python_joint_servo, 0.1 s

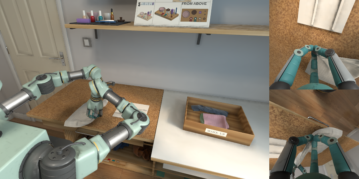R joints 77 30 -60 112 -137 124 126, 470 -72 83, 10 27 -96, 0 96 28, 0, tips 0 -10 145, 5 3 143, -6 5 144. L joints 101 -4 -98 43 -104 86 -115, 674 -72 95, 26 -20 -95, -73 -68 -6, 0, tips 0 4 147, 5 -5 149, -8 -4 148. Torso joints 221. Base. Camera -168 -502 666, 85 23 -47, 26 -97 1
right.servo_j([1.351, 0.520, -1.041, 1.961, -2.399, 2.156, 2.205])
right.gripper.move(0.000)
right.move_thumb(0.000, -0.010, 0.145)
right.move_index(0.005, 0.003, 0.143)
right.move_middle(-0.006, 0.005, 0.144)
left.servo_j([1.754, -0.076, -1.719, 0.756, -1.822, 1.501, -2.009])
left.gripper.move(0.000)
left.move_thumb(0.000, 0.004, 0.147)
left.move_index(0.005, -0.005, 0.149)
left.move_middle(-0.008, -0.004, 0.148)
torso.move(0.221)
base.move(0.000, 0.000, 0.000)

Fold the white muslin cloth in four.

right.servo_j([1.330, 0.527, -1.046, 1.963, -2.401, 2.136, 2.189])
right.move_thumb(0.000, -0.002, 0.141)
right.move_index(-0.002, -0.001, 0.139)
right.move_middle(0.003, -0.001, 0.139)
left.servo_j([1.739, -0.079, -1.723, 0.756, -1.827, 1.487, -2.001])
left.gripper.move(0.007)
left.move_thumb(0.000, -0.009, 0.140)
left.move_index(-0.013, 0.008, 0.136)
left.move_middle(0.010, 0.006, 0.137)
